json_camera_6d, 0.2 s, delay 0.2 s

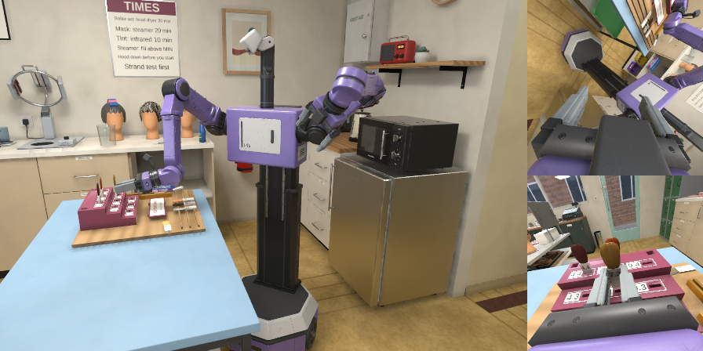R -553 48 1280, -94 26 -23, -30 -27 92, 21. L 145 -125 1022, -37 53 77, -57 -78 27, 94. Base. Camera 516, 1 -96 -27
{"right": {"position": [-0.553, 0.048, 1.280], "rotation": [-0.177, -0.928, -0.329, -0.303, -0.267, 0.915], "gripper": 0.021}, "left": {"position": [0.145, -0.125, 1.022], "rotation": [-0.737, 0.336, -0.586, -0.566, -0.780, 0.265], "gripper": 0.094}, "base": [0.000, 0.000, 0.000]}

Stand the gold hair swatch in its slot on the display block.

{"right": {"position": [-0.554, 0.050, 1.282], "rotation": [-0.162, -0.932, -0.325, -0.299, -0.268, 0.916], "gripper": 0.000}, "left": {"position": [0.146, -0.125, 1.022], "rotation": [-0.738, 0.336, -0.586, -0.566, -0.780, 0.265], "gripper": 0.094}, "base": [0.000, 0.000, 0.000]}
